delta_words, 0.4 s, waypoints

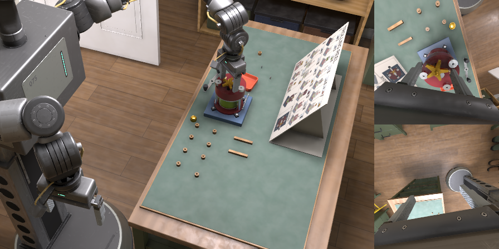R -232 960 569, 0 100 0, -96 0 27, 110. L 168 1237 1271, 0 100 0, -52 0 86, 70. Base. Camera 1418, 1 76 65, 100 -2 0

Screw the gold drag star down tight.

R right 1 ccw 1 L right 1 down 1 near 1 ccw 56 B500500500
